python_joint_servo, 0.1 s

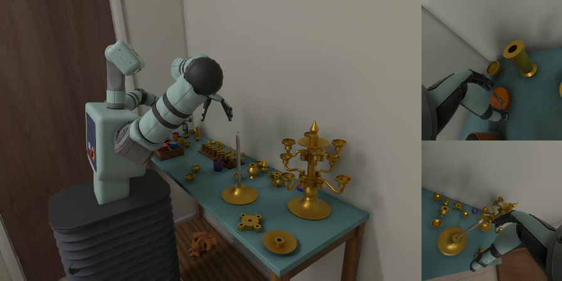R joints -35 139 87 130 145 -125 155, 360 -195 335, 0 -1 -100, 82 -57 1, 81, tips 13 -10 103, 18 89 104, 3 90 105. L joints 85 75 -111 61 88 -45 89, 583 598 25, 0 0 -100, -60 -80 0, 59, tips 13 -3 105, 18 -76 106, 3 -75 105. Torso joints 205. Base. Camera -121 -992 580, 46 82 -33, 86 -51 -6
right.servo_j([-0.608, 2.422, 1.525, 2.260, 2.526, -2.175, 2.709])
right.gripper.move(0.081)
right.move_thumb(0.013, -0.010, 0.103)
right.move_index(0.018, 0.089, 0.104)
right.move_middle(0.003, 0.090, 0.105)
left.servo_j([1.486, 1.317, -1.945, 1.070, 1.540, -0.790, 1.557])
left.gripper.move(0.059)
left.move_thumb(0.013, -0.003, 0.105)
left.move_index(0.018, -0.076, 0.106)
left.move_middle(0.003, -0.075, 0.105)
torso.move(0.205)
base.move(0.000, 0.000, 0.000)

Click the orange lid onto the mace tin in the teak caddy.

right.servo_j([-0.607, 2.421, 1.525, 2.261, 2.527, -2.176, 2.710])
left.servo_j([1.466, 1.298, -1.947, 1.058, 1.515, -0.772, 1.584])
